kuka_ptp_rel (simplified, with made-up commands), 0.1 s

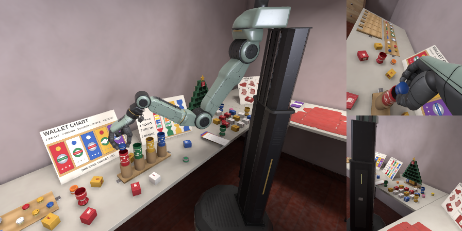R joints -18 27 95 -5 -85 7, 703 201 209, 0 0 -100, 99 16 0, 30, tips 19 31 149, 30 80 149, 8 80 150, -14 52 67. Torso joints 699. Base. Camera 421 973 727, 2 -91 -42, -100 -1 -2

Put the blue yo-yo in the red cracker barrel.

PTP_REL {A1 0.07, A2 -0.12, A3 -0.10, A4 0.06, A5 0.23, A6 -0.03}
GRIP(15.7)
